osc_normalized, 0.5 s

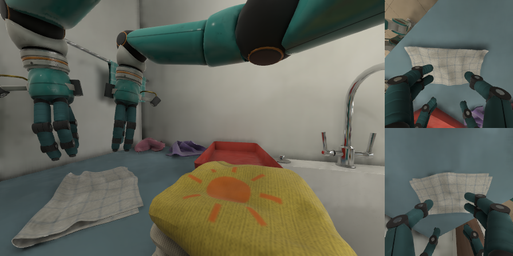R 521 158 110, -4 14 -99, -87 -49 -4, 60, tips 0 -39 145, 12 38 147, -12 38 146. L 472 239 108, 10 -11 -99, 87 49 3, 60, tips 0 39 146, 12 -38 147, -12 -38 147. Base. Head -3 3. Camera 194 -5 158, 100 -5 -5, -5 -100 0

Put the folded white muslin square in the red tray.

[0.018, -0.015, -0.340, -0.026, 0.065, 0.042, 0.05, 0.000, 0.000, 0.000, 0.000, 0.000, 0.000, 0.000, 0.000, 0.000, 0.017, -0.015, -0.338, -0.027, 0.066, 0.028, 0.04, 0.000, 0.000, 0.000, 0.000, 0.000, 0.000, 0.000, 0.000, 0.000, 0.000, 0.000, 0.000, 0.000, 0.000]
